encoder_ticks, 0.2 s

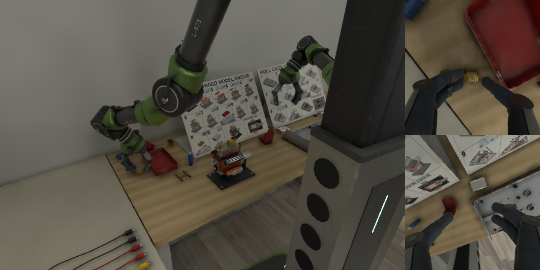R joints 18 -3 104 41 -102 94, 444 -266 957, 0 0 -100, -24 -97 0, 65, tips 0 -42 145, 12 40 146, -12 40 146. L joints 35 18 52 24 -105 22, 458 407 812, 12 -8 -99, -48 -88 1, 29, tips 0 24 145, 12 -23 146, -12 -23 146. Torso joints 783. Base. Camera -402 515 1421, 79 -35 -50, -42 -91 -3
2255,2019,3235,2511,892,3121,65,0,-42,145,12,40,146,-12,40,146,2442,2258,2645,2317,856,2304,29,0,24,145,12,-23,146,-12,-23,146,783,0,0,2048

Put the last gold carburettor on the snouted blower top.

2255,2018,3235,2511,892,3121,65,0,-42,145,12,41,146,-12,40,146,2442,2273,2594,2313,889,2288,29,0,24,145,12,-23,146,-12,-22,146,783,0,0,2048
